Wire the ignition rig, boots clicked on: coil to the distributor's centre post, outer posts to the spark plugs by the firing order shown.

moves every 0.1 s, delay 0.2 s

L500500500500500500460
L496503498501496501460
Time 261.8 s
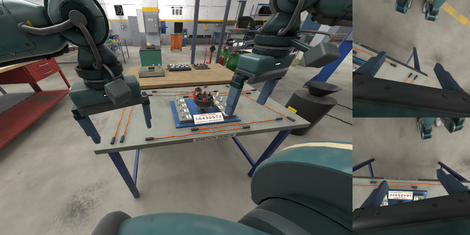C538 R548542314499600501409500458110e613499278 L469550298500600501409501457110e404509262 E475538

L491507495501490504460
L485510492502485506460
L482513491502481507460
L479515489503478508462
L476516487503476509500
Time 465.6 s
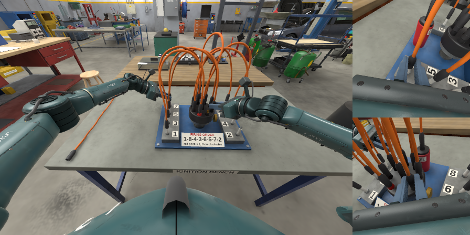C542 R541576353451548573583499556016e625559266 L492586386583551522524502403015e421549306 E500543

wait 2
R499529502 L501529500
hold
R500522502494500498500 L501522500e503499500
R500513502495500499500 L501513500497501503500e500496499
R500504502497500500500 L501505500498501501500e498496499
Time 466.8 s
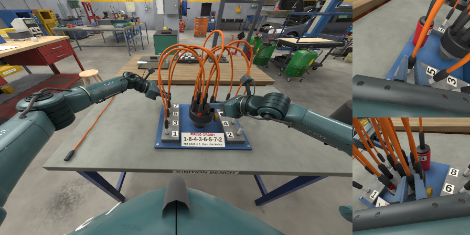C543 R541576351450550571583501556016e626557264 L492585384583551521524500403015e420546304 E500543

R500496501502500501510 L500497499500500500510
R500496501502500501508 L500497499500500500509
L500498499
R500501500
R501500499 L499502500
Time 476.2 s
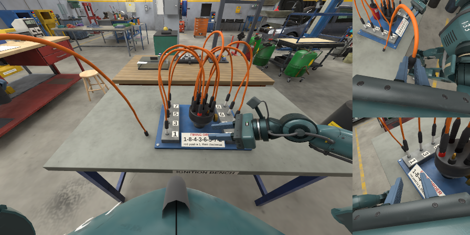C543 R533580316421550536542500591040e633549248 L431521286573567513518500402015e366536231 E500543

hold
hold
hold
hold
R498501501 L498500501
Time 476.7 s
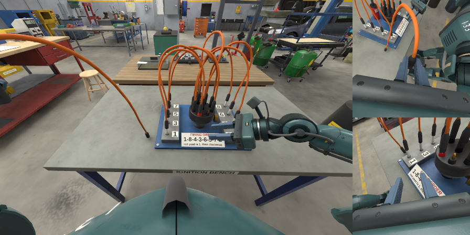C543 R533580316421550536542500591040e633549248 L431521286573567513518500402015e366536231 E500543

R486503504499502499500 L490499503500499500500
R472504508498503497500 L481497506500497500500
R459505508498504496500 L474495509500495500500
R451504506497506495500 L470495510500495500500
R443503501497507494500 L465494511500494500500
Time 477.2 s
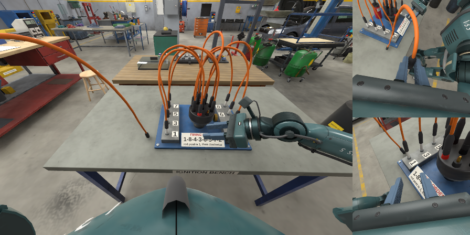C543 R526581318423552537543501590040e630553255 L427520288573567514520500402015e366536231 E500543

R440502497497508494500 L462494512500494500500
R439500491497508494500 L461493513500494500500
R441501488496507494500 L461493513500494500500
R444502492496507494500 L463495514500494500500
R446504497497506495504e430502530 L465496516501494501500
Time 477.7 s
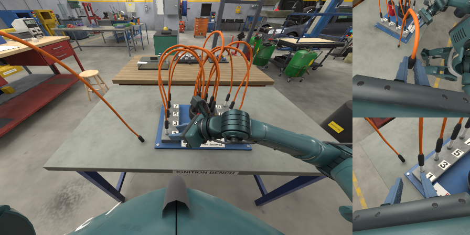C543 R495583317434562542554501584040e603571285 L407517294571567522530499405015e366535232 E500543

R451507500497505496500 L468499521501495501500
R457510502498504496500 L472502526500496500500
R465513505498502497500 L477507532500497500500
R473514507499501499500 L482511536
R480515508 L486512537500499501500
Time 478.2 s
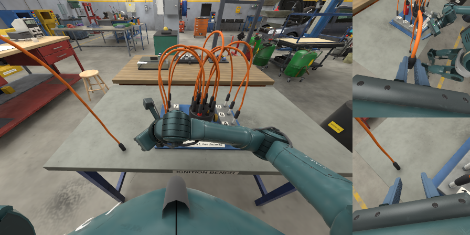C543 R468586316445570544563500578044e568573299 L389515304569567528539499408015e367531238 E500543

R484514508 L489512536e506486521
R487513508 L491511531
R490510506 L493507524501499500500
R494506503 L496505514
hold
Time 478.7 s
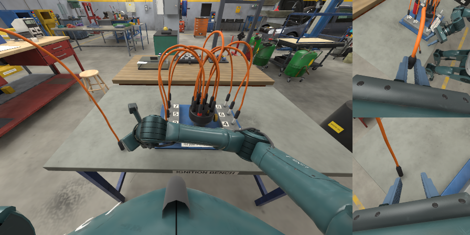C543 R456594320446571545563500577044e558575299 L381521322568567529540499408015e370524249 E500543

L500500500
hold
hold
hold
hold
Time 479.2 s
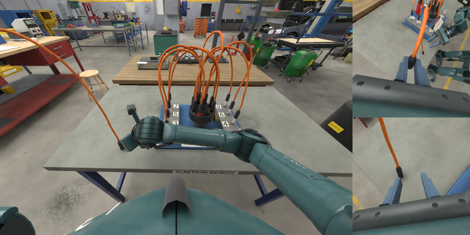C543 R455596321446571544563500578044e557576298 L380523326568567530541500409015e370524252 E500543

hold
hold
hold
R494503498497500500494
R488507496494500500500
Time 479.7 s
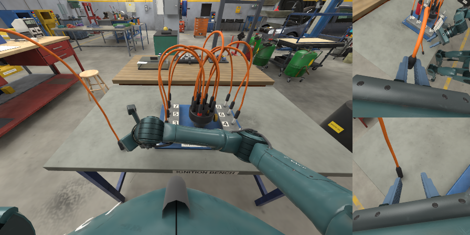C543 R455596321446571544563500578044e557576298 L380523326568567530541500409015e370524252 E500543

R482511495492500501500
R480512495491500501500
R480513496492499501500
R482514499494499500500
R486515502496500500500
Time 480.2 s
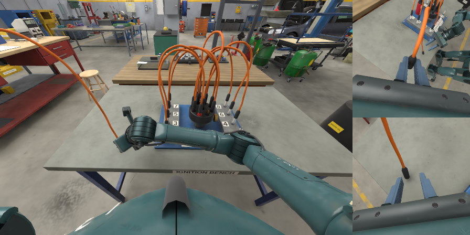C543 R448600319445575536563509577038e551577297 L380522326568567530541500409015e370524252 E500543

R488514504
R490512504
R493510504
R496506502
hold
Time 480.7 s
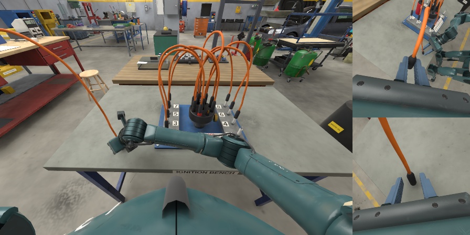C543 R441607320445577531563514577038e544578295 L380522326568567530541500409015e370524252 E500543

hold
R501500500500500500462
hold
R500500500
hold
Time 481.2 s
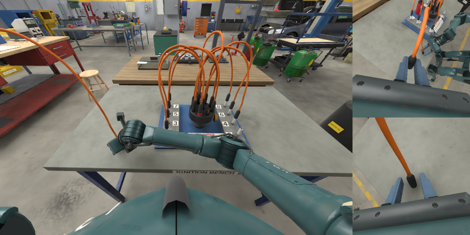C543 R439609320445577531563514577036e543579295 L380522326568567530541500409015e370524252 E500543

hold
hold
hold
hold
R507489497501499501500 L514502499500498499500
R515477494502498502500 L531504497501496499500
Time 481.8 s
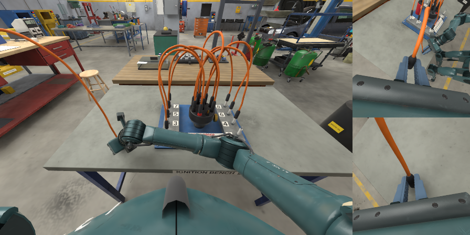C543 R439609320445577531563514577015e543579295 L380522326568567530541500409015e370524252 E500543

R522468492502497502500 L543505495502494499500
R525463491502497502500 L549506495502493498500
R528459490503496502500 L555507495501492498500
R530456489503496502500 L560508494501491498500
R532454488503496502500 L562509494502491498500
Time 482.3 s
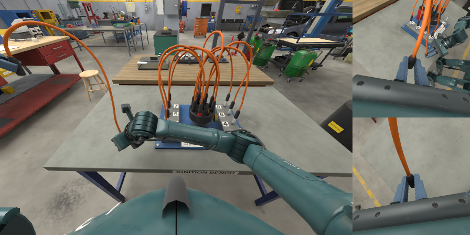C543 R449594317441574531559513580015e552576298 L400525324565565538549501413015e368530242 E500543

R533455488503496502500 L561508494502491498500
R536460491503496503500 L559508494502491498500
R541465494503496503500 L556508494502492498500
R548473496503496502500 L552506495502493498500
R552480499503496501500 L546506497501493499500
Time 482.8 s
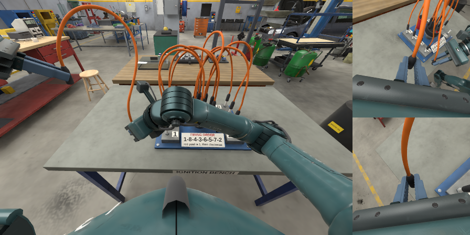C543 R465573311435570531553512584015e567569301 L429530322560563549563502422015e367533237 E500543

R556486504502497502500 L542505499501493499500e504485518
R560490508502497502500 L539503501501494499500
R561492510502497502500 L537501504501494499500
R562492510502497502500 L537501507501494499500
R564493507502497501500 L539500507502494499500
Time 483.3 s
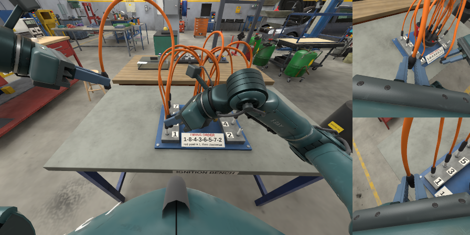C543 R498562313430565530547509588015e596567292 L456533321554560559573502432015e369527247 E500543

R564494503502497501500 L540500507501494499500
R564494500502497502500 L541502505501493499500e526472537
R563494499502497502500 L542503503501493499500e531470536
R562494500502497502500 L542504499502494499500
R561494502501497502500e524453441 L541506497501494499500
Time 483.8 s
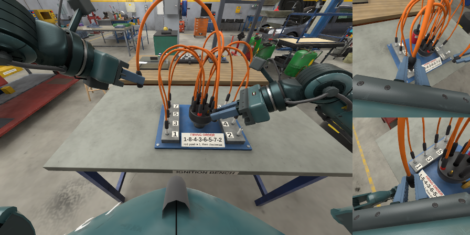C543 R533558315427562529542507590015e625561264 L478533324547558567581502441015e379514266 E500543

R553495503501497502500 L535507495501494499500
R544494504502498502500e506429460 L529507494501495499500
R543494505502498502500e499440471 L527508493501496499500
R549492507503498502500 L530510492501494499500
R552493510503496503500 L535513490501492499500
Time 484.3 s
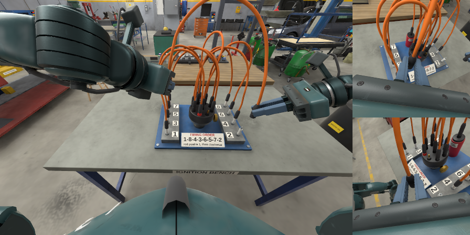C543 R560556316424559527538506592015e636533235 L496536323542555572586502449015e398502283 E500543

R547495515503495503500 L538514492502491499500e561487520
R537499518503495503500 L539516497502491498500e564490516
R521507519504496502500 L539516506502491498500
R506514519503497502500 L536517515502491499500
R493522517502497502500 L531519523502493499500
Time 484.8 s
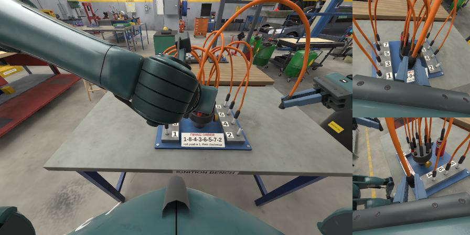C543 R585552323419553526532503595015e636533234 L515543319532553579592501461015e427495294 E500543

R484527514502498502500 L524520528501496499500
R476531510 L516521531
R473532507 L510521531e508515507
R475529506 L506519527
R480523506 L505517522
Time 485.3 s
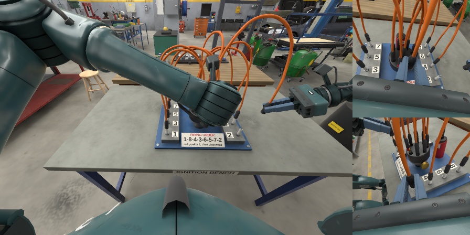C543 R581565331417550524528500596015e634550244 L531554332524551583596500472015e448503300 E500543

R484517506 L504514517
R488513505 L503511512
R493507502 L502506507501500500500
hold
hold
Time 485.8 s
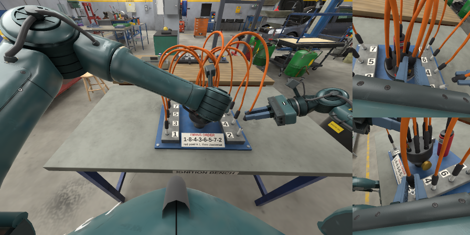C543 R570577334417550524528500596015e631558247 L533562343524551583596500472015e450509303 E500543

R500500500
hold
hold
hold
R500503498500500499500 L502503500
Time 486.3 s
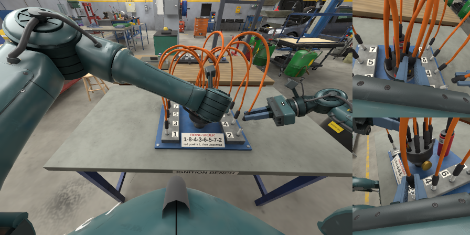C543 R570578334417550524528500596015e631558248 L534563344524550583596500472015e451510303 E500543

R501506495500500498500 L504506500
R501510494500500498500 L504509500
R500511495 L503511499
R500511498499500499500 L502512500
R500510500 L501510500
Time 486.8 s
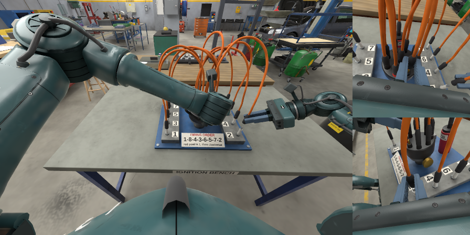C543 R570581332418552524528499596015e632557246 L535566344524550583596500472015e452511304 E500543

R500506500 L500506500
hold
hold
hold
R500503500 L501502500e503499499
R500505500 L501504500e503500499
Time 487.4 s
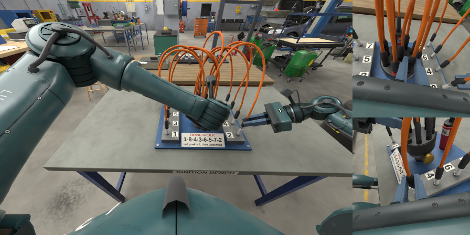C543 R570584332418552524528500596015e632558245 L535569344524550583596500472015e453514304 E500543

R500506500 L501506501e502502500
R500506500 L500507501
R500511500500500499500 L500511500
R500516501500500498500 L500516500499500500500
R500519501 L500520500497500501500
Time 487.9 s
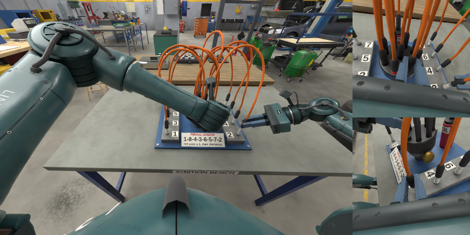C543 R570586332418552524528500596015e632558245 L536571344524550583596500472015e454514304 E500543

R500521501498500497500 L501522500495500502500
R500523501 L501524501
R500522501497499496500 L501524501493501502500
L501524501
hold
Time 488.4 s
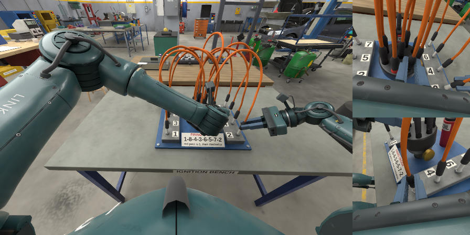C542 R570589333419553525528498596015e632560247 L536573345524548585596500473015e456517306 E500543

hold
hold
R500522501 L501524501
R500523501 L501524501
R500517501498500497500 L501518500
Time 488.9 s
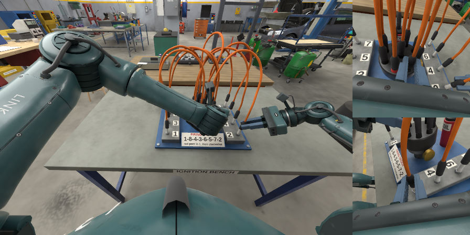C542 R570589333419553524527498596015e632560247 L536574345524548584596500473015e455517307 E500543

R500509501498500498500 L501510500495501502500
R500502501498500499500 L501503500497501501500e500495499
R501496501499500500500 L501497500499500500500
R500495501 L501496500
R500495501501500500500 L500496500500500500500
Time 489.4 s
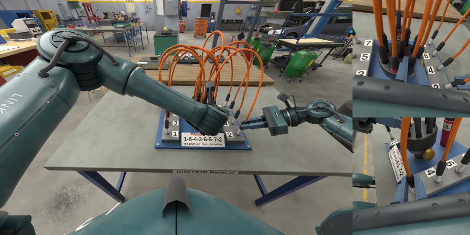C543 R570588332418553524527499596015e632560246 L536573344524549584596500472015e455516305 E500543

hold
hold
R501495501501500501510 L501496500501500500510
R501495500501500501509 L501496500501500499509
R501497500 L500498499
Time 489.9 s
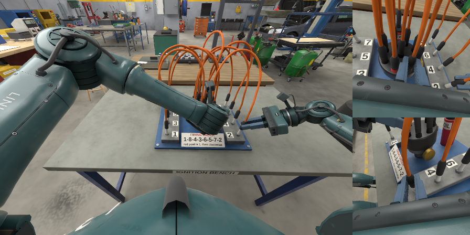C543 R570589331418553523527500596015e631559245 L535574343524551583596500472015e454516304 E500543

hold
R501501500 L499502499
R507496497 L497497492500501501500
R515491496500500500516 L495493484499501501516
R524486494 L494490477497504502500
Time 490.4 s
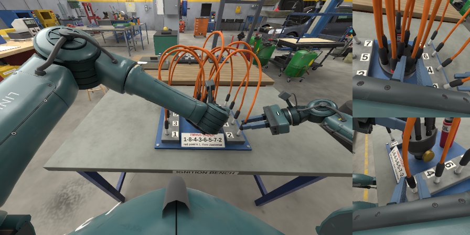C543 R571587331418552523527500596024e631559245 L536573343524550583596499472024e454515305 E500543

R530482493501501501500 L494490471494507503500
R531479491501503502500 L492490465491511505500e481481494
R529478490502505505535 L491490461488514506500
R521480490503506507500e504435484 L490491464488514506500
R514483492503508508500e498435487 L489494468489514506500
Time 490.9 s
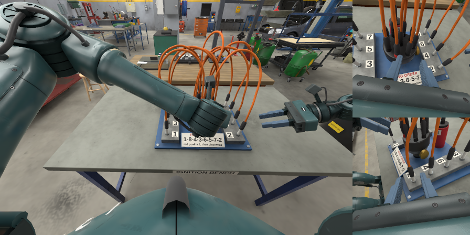C543 R585578327418550527530499595044e635548239 L532567328532560574591502459040e448508303 E500543

R511485492503511509500e494448487 L485496472490514505500
R506488490504512510500 L476498478491514503500
R502489490505512511500 L467499487494513501500
R500492492504510509500 L459502499498510498500
R500496495502507506500 L453505511502508496500e434518481
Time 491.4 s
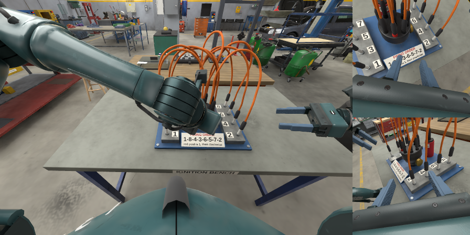C543 R592570323417537543545499589075e634519231 L524564313542573553579500438040e431503300 E500543

R499499498501503503500 L449507524505506494500e431524472
L446508530506505492500e431530463
L441509528506504492500e434533453
R500500500 L441508521507505491535e440532444
L447505512509506489500e451529440
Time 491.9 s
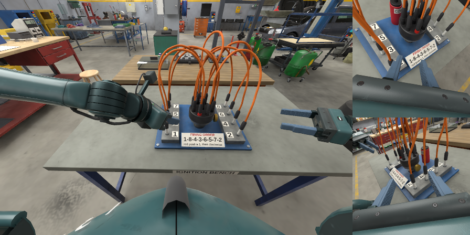C543 R592568320420527553555500583075e633515226 L495567322557565550568497426040e395514287 E500543

L458501504510506488500e465522445
L470498499509506489500e476517455
L482496496508505491500e485513468
L488496495508505492500e490512475
R500500500500501500500 L492496495507504492500e494512481
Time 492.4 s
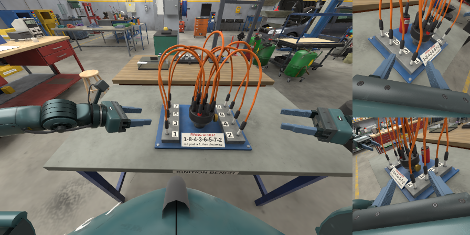C543 R592568320420527553555500584075e633515226 L472568326573544552559497419074e372528258 E500543

L495495496506503493500
L497495495505504494500
L498496496504503496500
hold
hold
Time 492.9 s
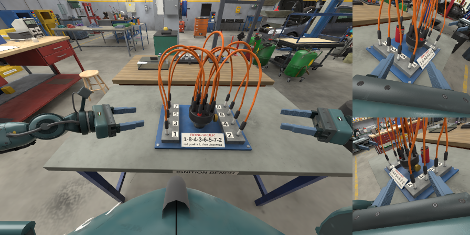C543 R592568320420527554556500583075e633515226 L468566323582528550553499415075e368536248 E500543

hold
L500501500
hold
L500500500
hold
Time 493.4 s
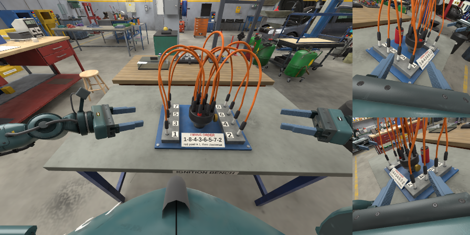C543 R592568320420527554556500583075e633515226 L468565323582527550552500415075e368537247 E500543

hold
hold
hold
hold
hold
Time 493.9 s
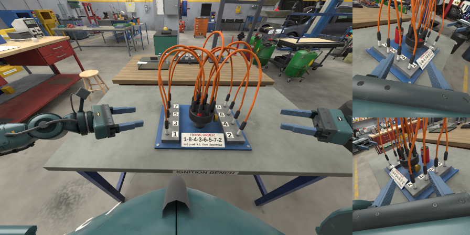C543 R592568320420527554556500583075e633515226 L468565323582527550552500415075e368537247 E500543

hold
hold
hold
hold
hold
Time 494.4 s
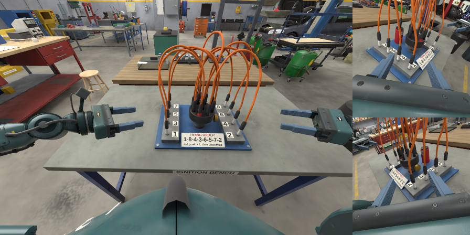C543 R592568320420527554556500583075e633515226 L468565323582527550552500415075e368537247 E500543

done
